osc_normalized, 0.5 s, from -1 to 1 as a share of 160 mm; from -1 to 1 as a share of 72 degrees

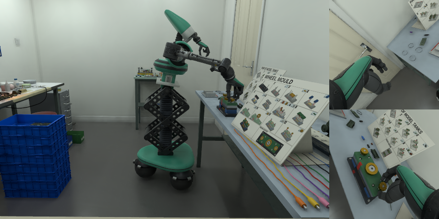R 335 -613 901, 1 0 -100, 84 55 1, 32, tips 15 23 124, 24 70 125, 6 70 125, -10 41 66, -22 39 59. L 335 347 1124, 2 0 -100, -96 26 -1, 36, tips 15 -21 124, 24 -72 125, 6 -73 126, -10 -40 66, -21 -39 60. Base. Camera -78 -1841 1164, 2 97 -26, 100 -1 2

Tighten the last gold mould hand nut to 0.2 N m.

[0.000, -0.006, -0.001, -0.008, -0.004, 0.690, 0.33, 0.000, 0.000, 0.000, 0.000, 0.000, 0.000, 0.000, 0.000, 0.000, 0.000, 0.000, 0.000, 0.000, 0.000, 0.000, 0.000, 0.000, 0.000, 0.000, 0.000, 0.000, 0.25, 0.000, 0.000, 0.000, 0.000, 0.000, 0.000, 0.000, 0.000, 0.000, 0.000, 0.000, 0.000, 0.000, 0.000, 0.000, 0.000, 0.000, 0.000]
